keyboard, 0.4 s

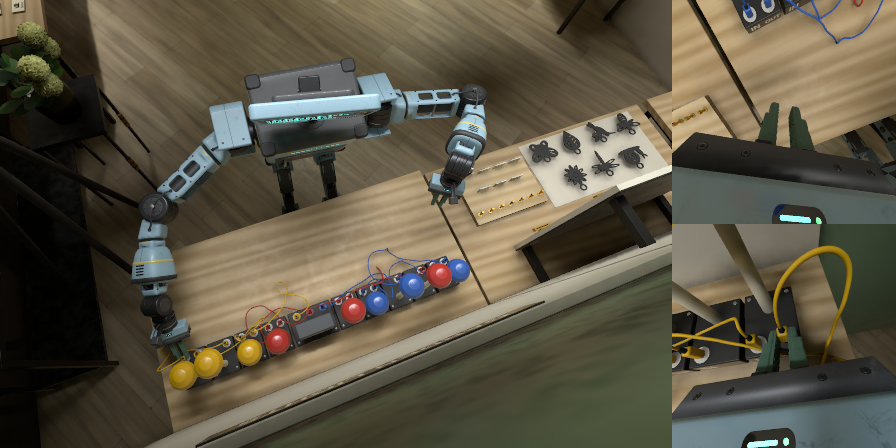R -455 1348 19, 28 64 -72, -93 0 -37, 13. L 421 1204 539, -5 98 -19, -96 1 28, 16. Base. Camera 2208, 4 94 35, 100 -5 0

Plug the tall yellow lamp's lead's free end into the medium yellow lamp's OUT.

R> f7 x13
